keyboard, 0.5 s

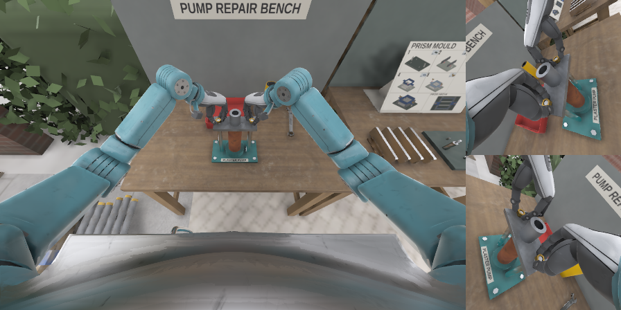R 71 428 424, -1 100 2, -57 -2 82, 14, tips 15 31 124, 21 60 125, 4 61 125. L -55 429 425, 2 100 2, -75 2 -66, 14, tips 15 -32 124, 22 -61 126, 4 -61 125. Base. Head 0 58. Camera 651, 0 85 53, 100 0 0

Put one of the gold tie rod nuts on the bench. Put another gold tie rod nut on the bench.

R> r6 x14 thumb 0 2 0 index 0 -2 0 middle 0 -1 0 L> r5 x14 index -1 -1 0 middle 0 1 0
